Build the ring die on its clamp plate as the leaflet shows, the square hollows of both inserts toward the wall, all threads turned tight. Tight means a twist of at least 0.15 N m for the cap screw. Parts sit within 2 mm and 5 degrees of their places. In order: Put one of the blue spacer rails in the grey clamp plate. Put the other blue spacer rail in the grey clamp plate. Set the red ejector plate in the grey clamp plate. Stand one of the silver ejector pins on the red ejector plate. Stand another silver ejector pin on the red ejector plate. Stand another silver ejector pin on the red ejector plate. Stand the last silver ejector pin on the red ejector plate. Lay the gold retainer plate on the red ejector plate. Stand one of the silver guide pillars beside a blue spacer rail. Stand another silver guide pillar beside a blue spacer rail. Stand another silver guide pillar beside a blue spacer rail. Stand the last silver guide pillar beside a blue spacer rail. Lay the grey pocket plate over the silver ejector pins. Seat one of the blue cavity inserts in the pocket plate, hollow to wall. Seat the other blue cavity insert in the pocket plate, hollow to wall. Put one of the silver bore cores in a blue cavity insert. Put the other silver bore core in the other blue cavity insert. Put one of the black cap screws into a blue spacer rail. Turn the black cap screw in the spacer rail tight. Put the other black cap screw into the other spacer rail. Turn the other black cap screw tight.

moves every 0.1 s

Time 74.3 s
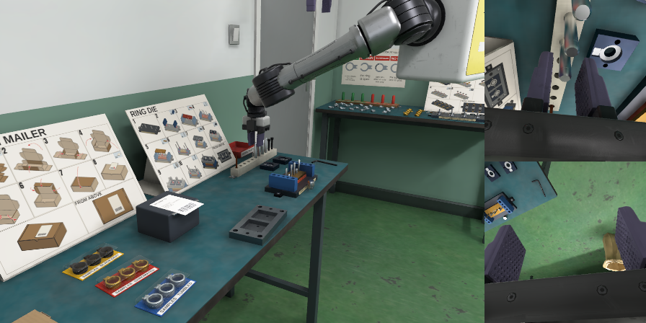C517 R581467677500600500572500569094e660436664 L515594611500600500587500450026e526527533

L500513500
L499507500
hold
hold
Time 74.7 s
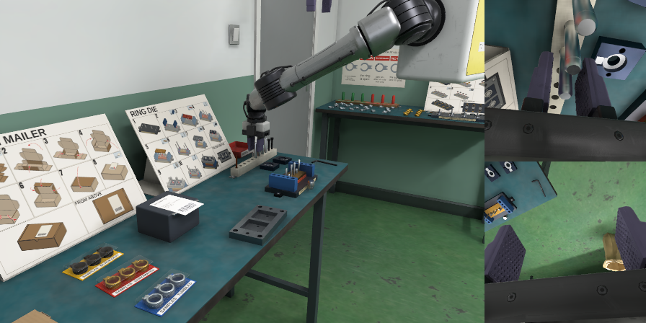C517 R581467677500600500572500569094e660436664 L515597611500600500587500450026e527529533

L500499500500500500474
hold
L500500500
hold
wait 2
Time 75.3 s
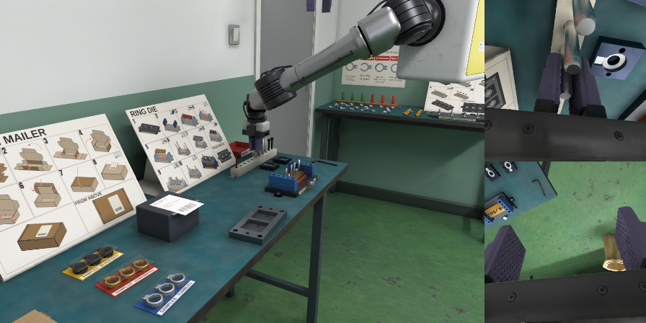C517 R581467677500600500572500569094e660436664 L515597611500600500587500450012e527529533

hold
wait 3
L500494500
L500486500
L501476499
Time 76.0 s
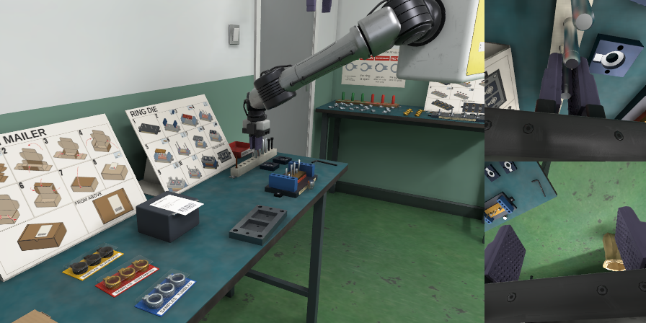C517 R581467677500600500572500569094e660436664 L515596611500600500587500450011e526528533

L505471495e489487490
L516473483e487488477
L527479469
L536486460
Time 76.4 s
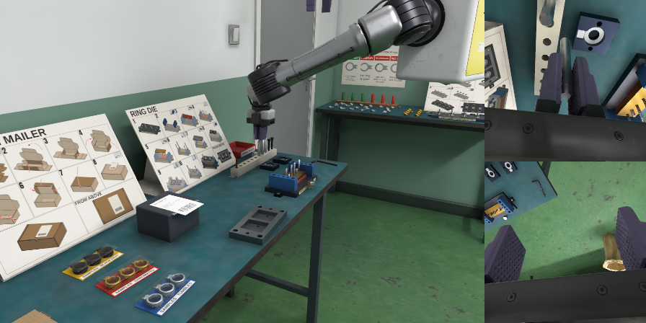C517 R580467677500600500572500569094e660436664 L521584605499600500587501450011e521524524

L539491458
L539493459
L538495459
L536497460
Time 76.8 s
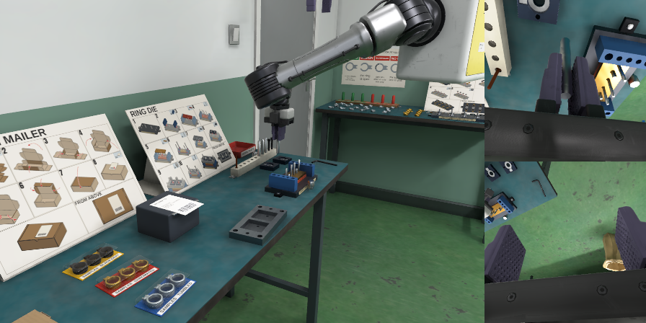C517 R581467677500600500572500569094e660436664 L535581590499600500587501450011e520524508

L533501464
L524505475
L514507486
L505505494
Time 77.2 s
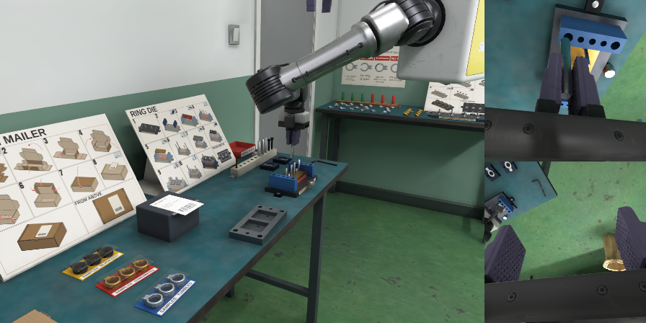C517 R581467677500600500572500569094e660436664 L547582576500600500587500450011e521525500

L502502498
hold
hold
L500503500
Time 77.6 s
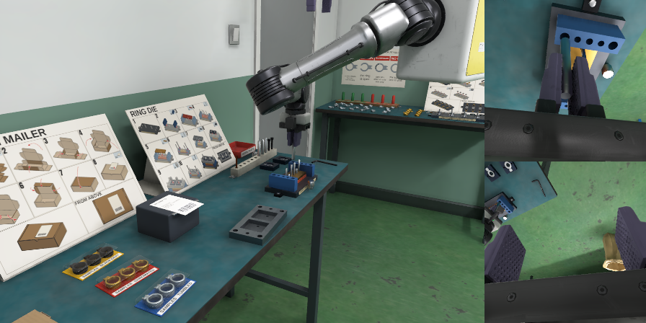C517 R581467677500600500572500569094e660436664 L548583576500600500587500450011e521526499

L500506500
L500508500
L500509501e500501501
L499512501e501502502
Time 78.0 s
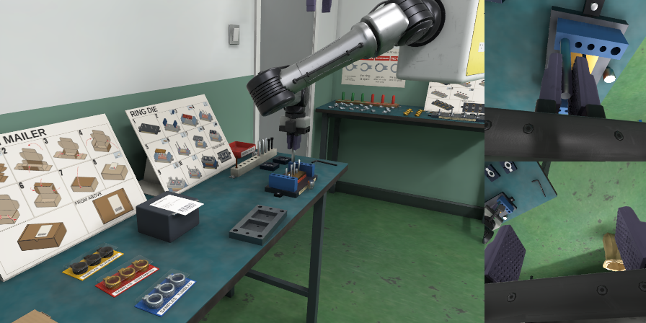C517 R581467677500600500572500569094e660436664 L548586576500600500587500450011e521526500

L500515500e502504501
L501517500
L500518500
L500514500
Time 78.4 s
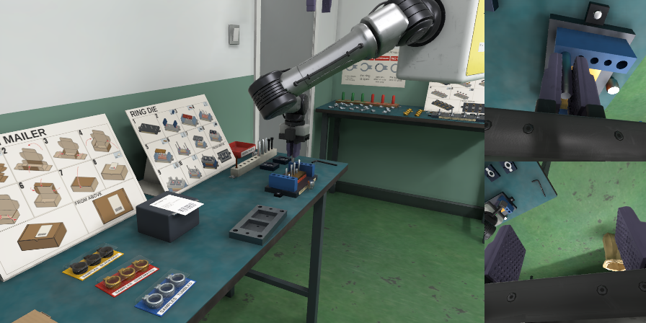C517 R581467677500600500572500569094e660436664 L548593576500600500587500450011e523529500

L500509500
L500504500
hold
hold
L500501500500500500510
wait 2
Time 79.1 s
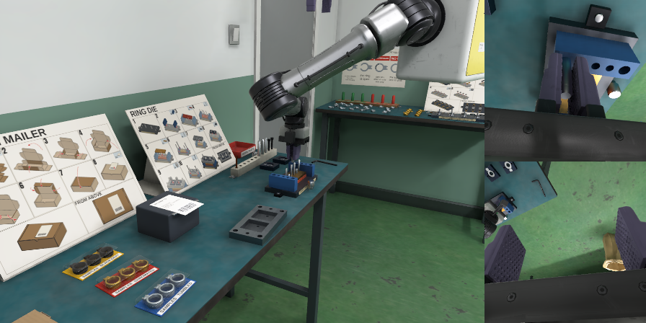C517 R581467677500600500572500569094e660436664 L548595576500600500587500450011e523530500

hold
hold
hold
L500496500
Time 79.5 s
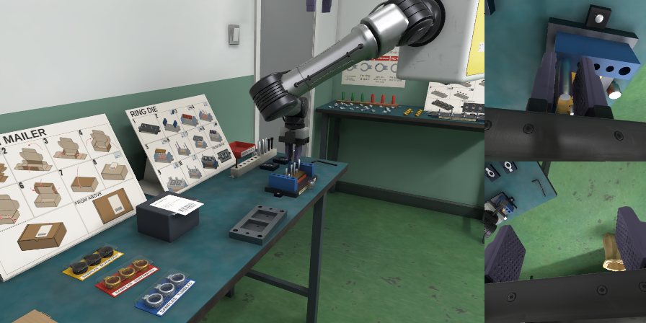C517 R581467677500600500572500569094e660436664 L548595576500600500587500450021e523530500

L500490500
L498479502
L495469507
L487469519500500500505
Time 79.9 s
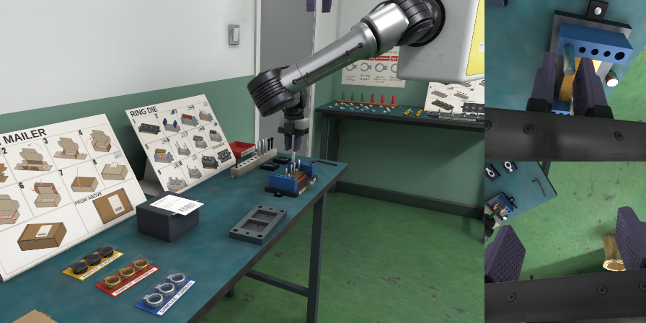C517 R581467677500600500572500569094e660436664 L546585578500600500587500450021e522527501

L477480534
L470492544
L468499547
L468502546
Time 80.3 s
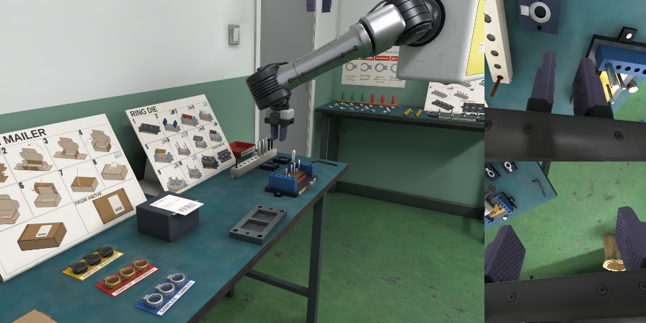C517 R581467677500600500572500569094e660436664 L534582595500600499587500450021e521525513

L468503546
L469504545
L471506542e508496542
L477509534e509496535
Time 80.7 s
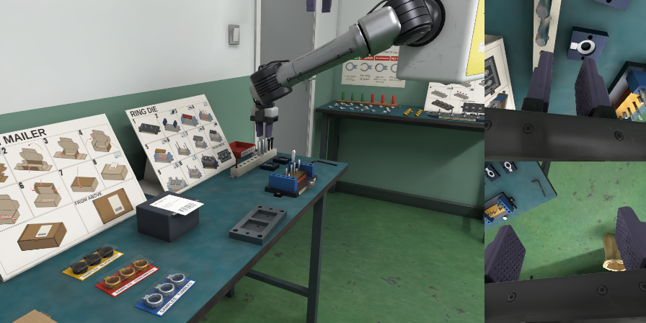C517 R581467677500600500572500569094e660436664 L522584613500600499587499450026e524524531

L485511521
L493509510
hold
hold
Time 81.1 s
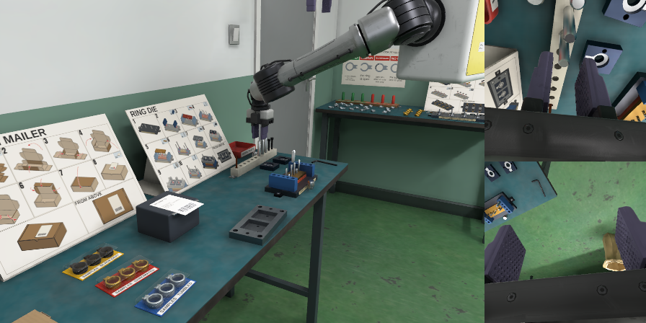C517 R581467677500600500572500569094e660436664 L519587617500600500587500450026e526524538

hold
L499505499
L498511499
L499518500
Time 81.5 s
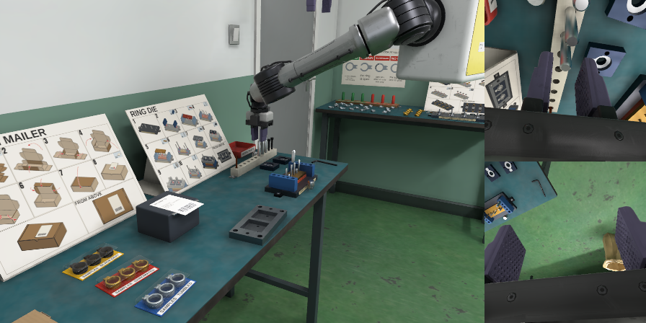C517 R581467677500600500572500569094e660436664 L519590617500600500587500450026e526525538

L500522500
L500520500
L500514500
L500507500
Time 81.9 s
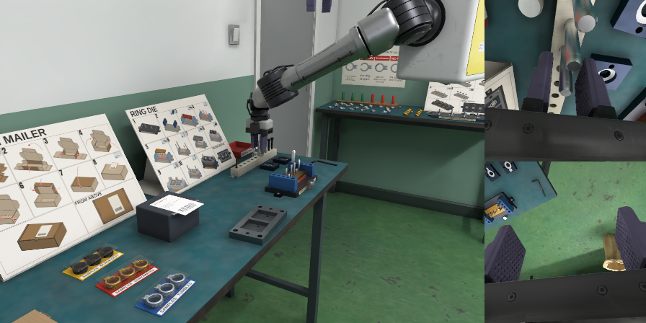C517 R581467677500600500572500569094e660436664 L519597617500600500587500450026e529529539

hold
L500500500
L500500500500500500474
hold
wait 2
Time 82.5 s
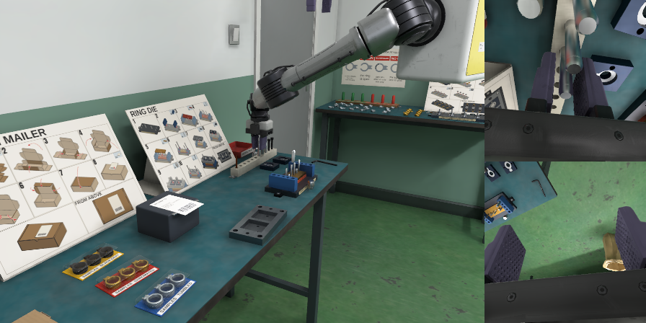C517 R581467677500600500572500569094e660436664 L519597617500600500587500450017e529529539

hold
hold
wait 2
L500493500
L500485500
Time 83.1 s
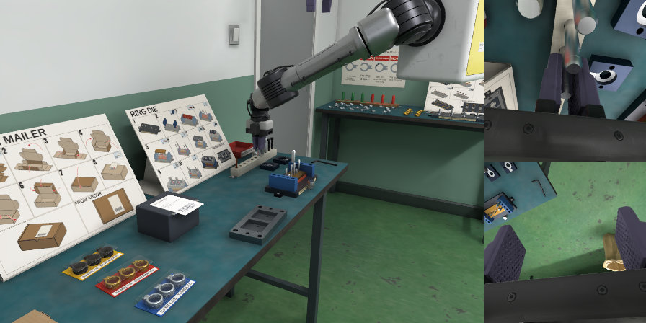C517 R581467677500600500572500569094e660436664 L519597617500600500587500450011e529529539

L501475498
L505470494
L516470482
L527474468
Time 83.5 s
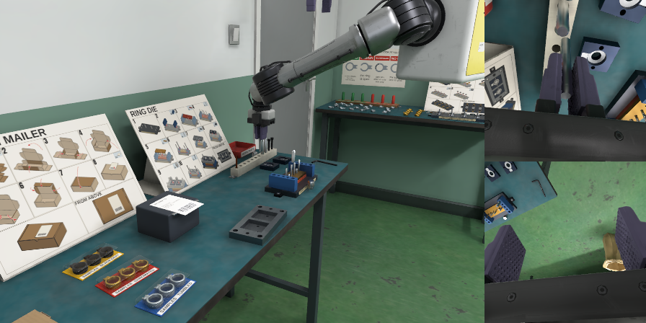C517 R581467677500600500572500569094e660436664 L522585614500600500587500450011e525525533

L535480459e486495459
L537484457e489495461
L538485457
L538486457
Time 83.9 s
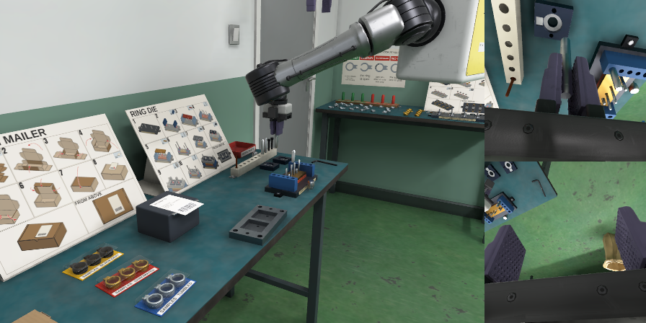C517 R581467677500600500572500569094e660436664 L536577597499600500587501450011e520523517

L538487457
L538487457
L538490457
L537498457
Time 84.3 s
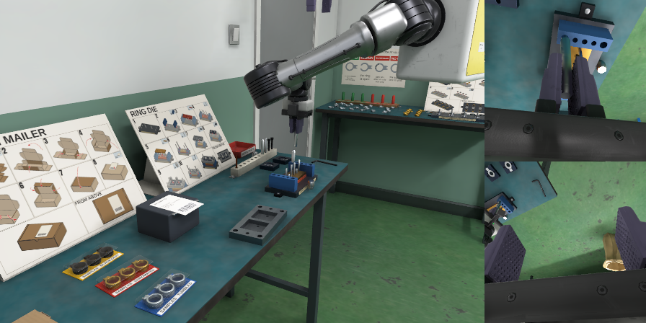C517 R581467677500600500572500569094e660436664 L550572581499600500587501450011e519523504

L531513464
L523526473
L513528486
L505521495
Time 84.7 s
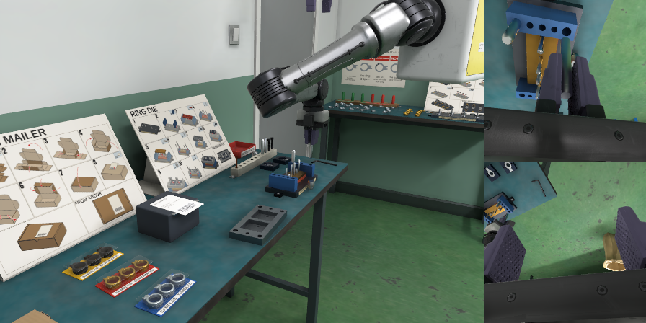C517 R581467677500600500572500569094e660436664 L562580568500600500587500450011e522527496

L500510500
hold
L500500500
hold
L500501500
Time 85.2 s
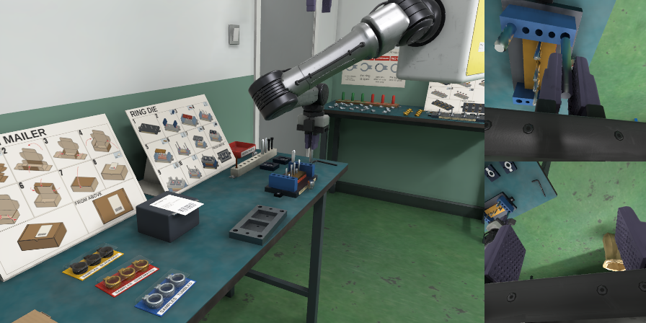C517 R581467677500600500572500569094e660436664 L562583568500600500587500450011e523528496

L500503500
L500505500
L500507500
L500509500
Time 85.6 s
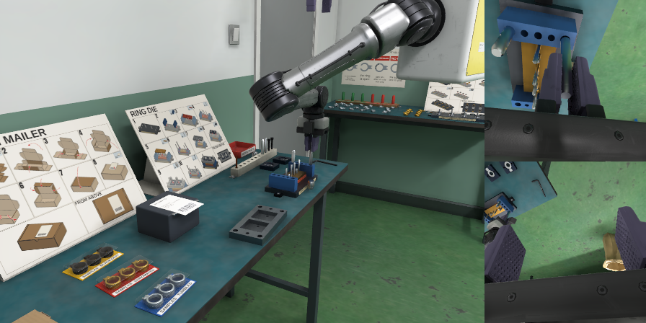C517 R581467677500600500572500569094e660436664 L562585568500600500587500450011e523529496

L500513500
L500516500
L500517500e502504501
L500517500e502504501
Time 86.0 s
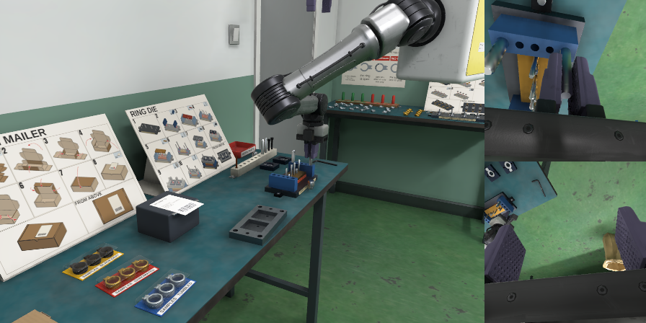C517 R581467677500600500572500569094e660436664 L562592568500600500587500450011e524531496

L500513500e502503501
L500509500
hold
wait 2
L500501500500500500510
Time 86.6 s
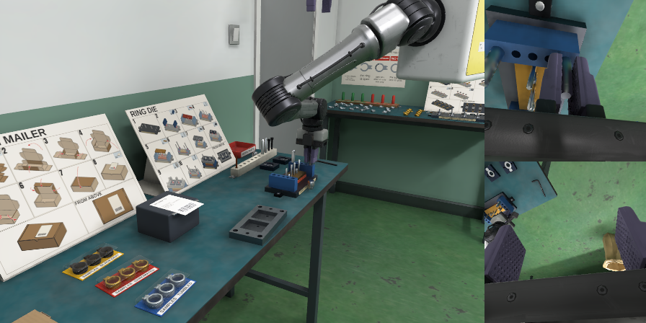C517 R581467677500600500572500569094e660436664 L562595568500600500587500450011e525532497

hold
hold
hold
hold
hold
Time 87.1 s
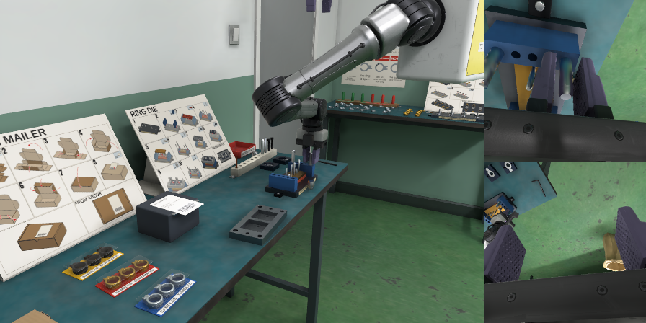C517 R581467677500600500572500569094e660436664 L562595568500600500587500450021e525532497

L500496500
L500491500
L498481502
L496470505
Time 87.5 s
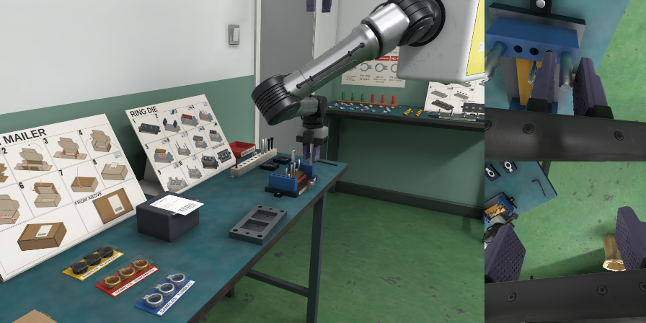C517 R581467677500600500572500569094e660436664 L562591568500600500587500450021e524531497

L490469514500500500505
L480479529
L473491540
L470497545
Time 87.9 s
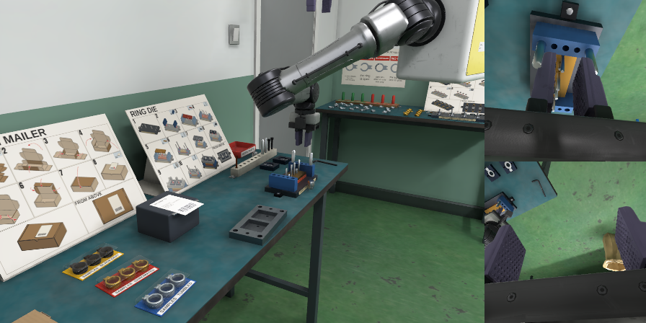C517 R581467677500600500572500569094e660436664 L554582578500600500587500450021e522527504

L469500544
L469501544
L469501544
L469501544
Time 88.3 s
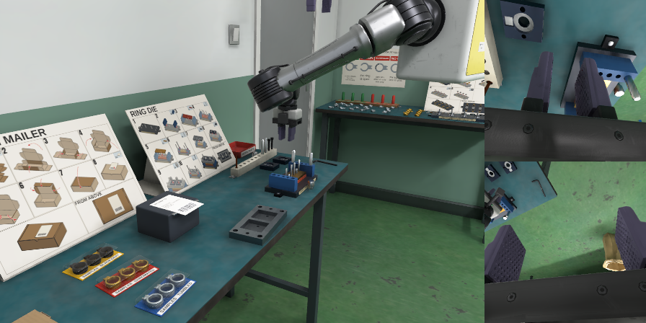C517 R581467677500600500572500569094e660436664 L542582597500600499587499450026e522527518

L469502544
L469502544e506494539
L471504542e508493539
L473506539
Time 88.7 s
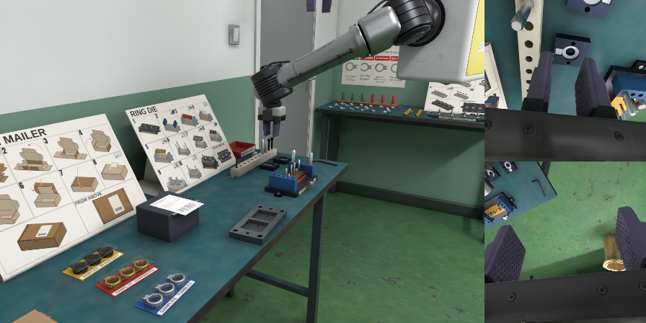C517 R581467677500600500572500569094e660436664 L529583615501600499587499450026e525525534

L479508530
L487510518
L494508508
L498505502
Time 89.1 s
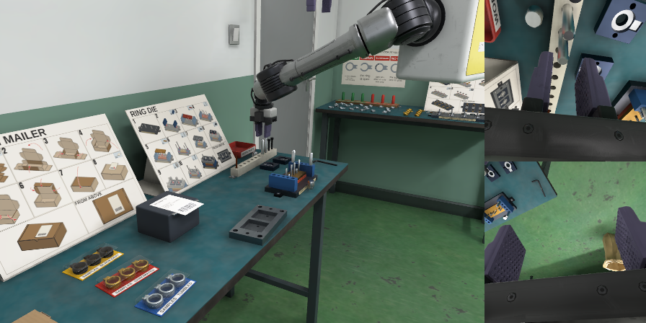C517 R581467677500600500572500569094e660436664 L523587623501600500587499450026e529525544

hold
hold
hold
L499504500
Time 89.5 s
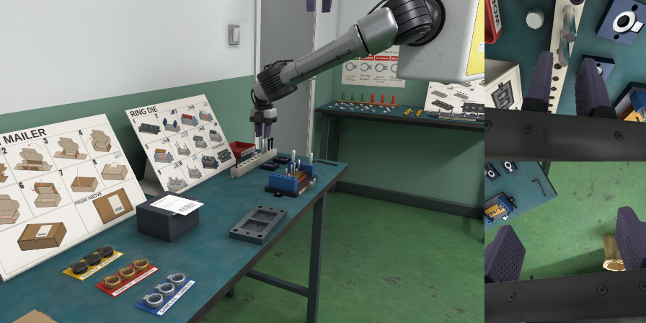C517 R581467677500600500572500569094e660436664 L523587624500600500587500450026e529525544

L499510500
L499518500
L500523500
L501520500
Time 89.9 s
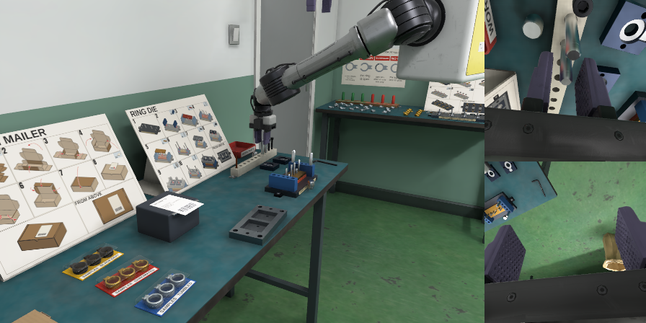C517 R581467677500600500572500569094e660436664 L522595624500600500587500450026e531527545

L500514500
hold
L500502500
hold
L500500500500500500474
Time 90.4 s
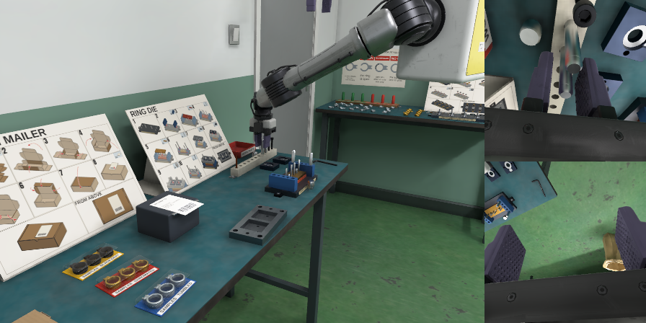C517 R581467677500600500572500569094e660436664 L522597624500600500587500450026e532529545

L500501500
hold
hold
hold
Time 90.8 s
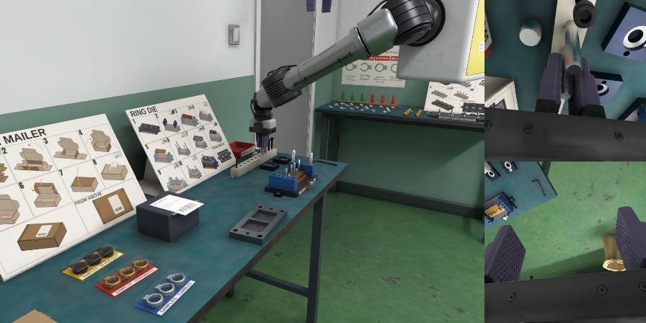C517 R581467677500600500572500569094e660436664 L522597624500600500587500450011e533529546

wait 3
L500493500
L500486500
L500477498
L500472493
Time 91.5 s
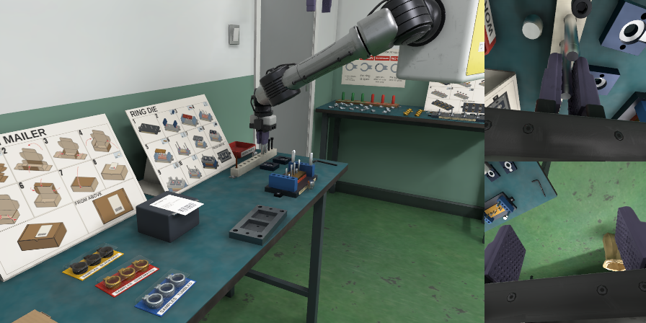C517 R581467677500600500572500569094e660436664 L522592623500600500587500450011e531527544

L501474477
L502480459e478492456
L503489447e479494446
L504493444e483495445
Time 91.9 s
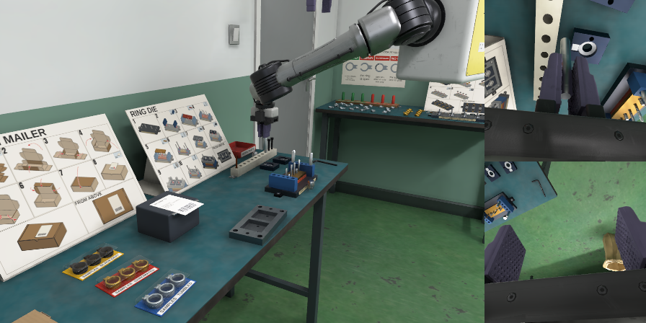C517 R581467677500600500572500569094e660436664 L523584609499600500587501450011e523524528

L505496444e488495444
L505497444
L504497443
L503497443
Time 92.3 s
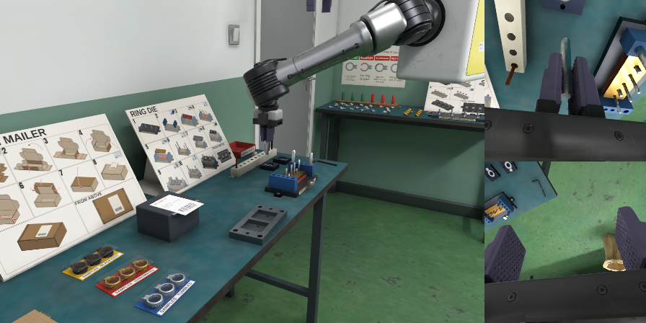C517 R581467677500600500572500569094e660436664 L525582586500600500587500450011e519521506

L503497443
L504497444
L505498444
L504498445
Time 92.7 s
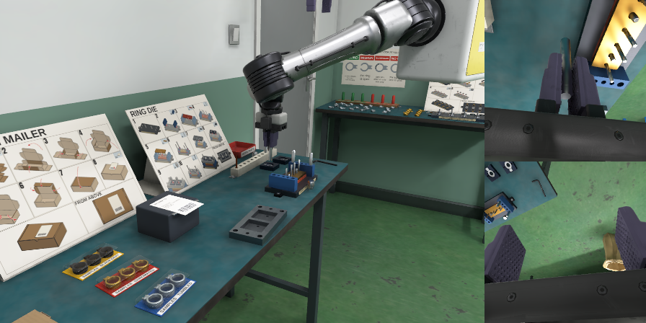C517 R581467677500600500572500569094e660436664 L527580563500600500587500450011e519515483

L503500448
L503503454
L503506467
L502507481
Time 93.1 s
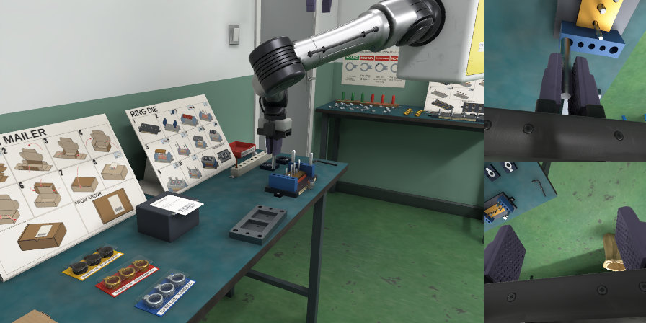C517 R581467677500600500572500569094e660436664 L528582544500600500587500450011e523508467

L500505493
hold
hold
hold
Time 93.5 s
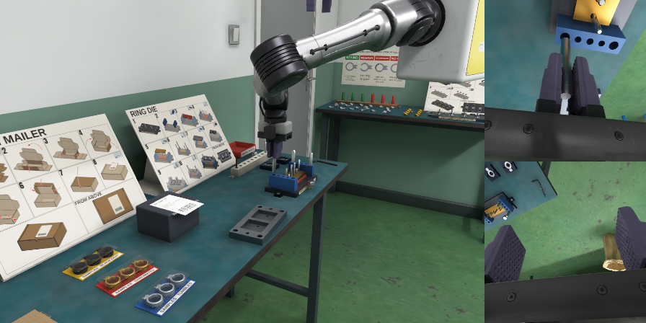C517 R581467677500600500572500569094e660436664 L528583542500600500587500450011e523507466

L500502501
L500505501
L500508500
L500510499
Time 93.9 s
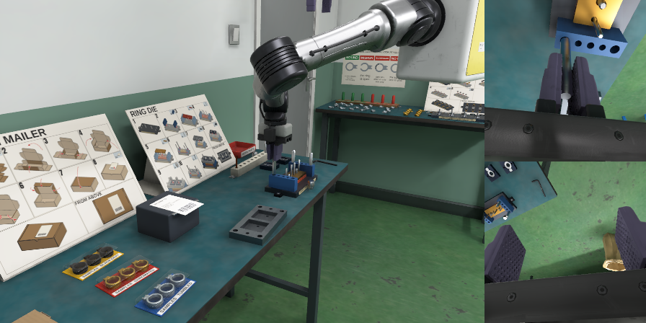C517 R581467677500600500572500569094e660436664 L528585542500600500587500450011e523508466

L500513500
L500515500
L500517500
L500517500
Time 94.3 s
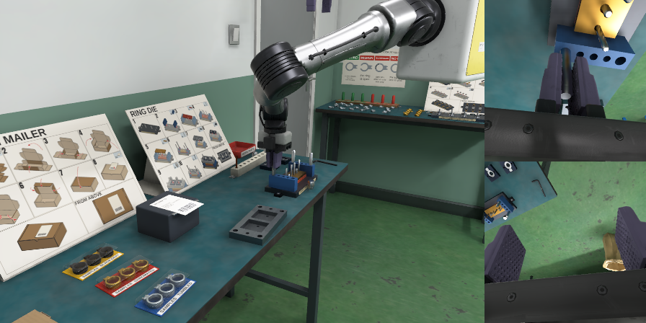C517 R581467677500600500572500569094e660436664 L528592542500600500587500450011e524511468

L500514500
L500509500
L500504500
hold
hold
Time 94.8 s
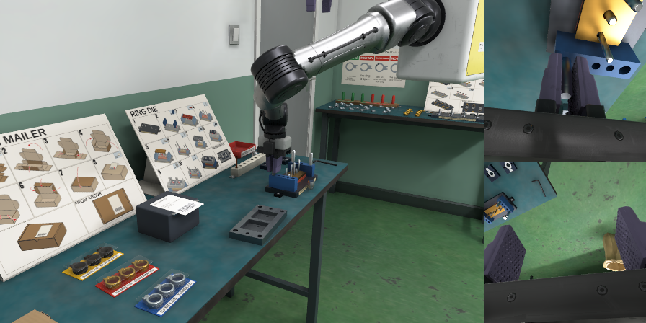C517 R581467677500600500572500569094e660436664 L528595542500600500587500450011e524513469

L500501500501500500510
hold
hold
hold
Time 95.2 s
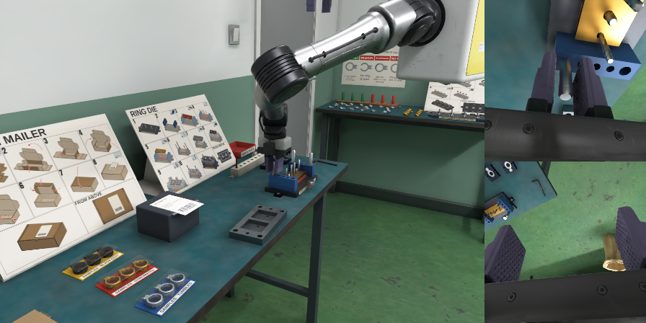C517 R581467677500600500572500569094e660436664 L528595542500600501587500450021e524513468

L500496500
L500489500
L499479504
L499469510e494487503
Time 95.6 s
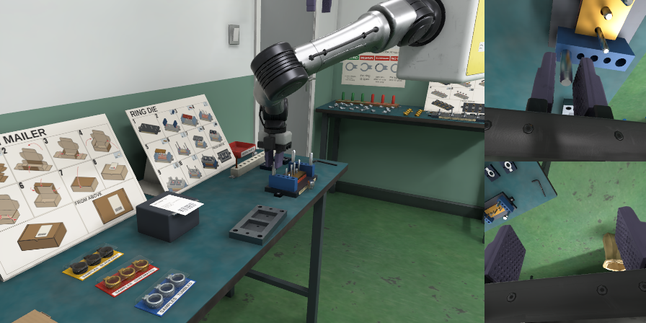C517 R581467677500600500572500569094e660436664 L528591543500600501587500450021e524511468

L499469524500500500505e492495514
L499480541e490509531
L500492554
L500498559
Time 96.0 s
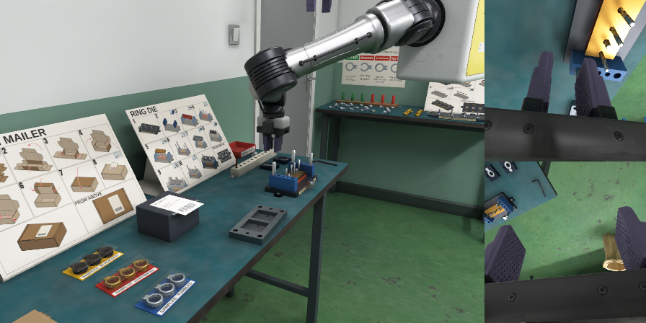C517 R581467677500600500572500569094e660436664 L528582557500600501587500450026e520514479

L499500558
L498501557
L499501558
L499501558
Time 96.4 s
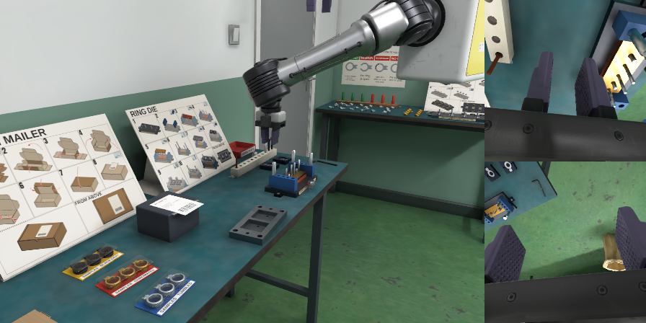C517 R581467677500600500572500569094e660436664 L527582582500600500587500450026e519521501

L499501558
L498501557500500501500
L499501557
L499502557
